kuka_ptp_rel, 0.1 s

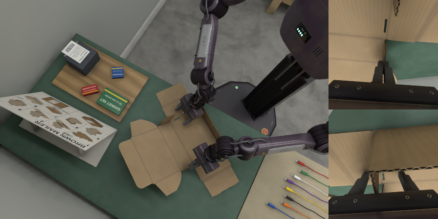R joints 41 26 -79 80 -32 -52 105, 517 -60 818, 45 1 -89, -2 100 1, 69. L joints 12 17 -25 84 -10 -58 38, 595 167 876, 55 1 -84, -1 100 0, 3. Torso joints 860. Base. Camera 776 180 1974, -16 -25 -95, -89 46 3

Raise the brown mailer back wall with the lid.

R: GRIP(69.6)
L: PTP_REL {A1 -1.62, A2 1.46, A3 -1.67, A4 1.93, A5 3.26, A6 1.28, A7 -0.22}
L: GRIP(4.5)
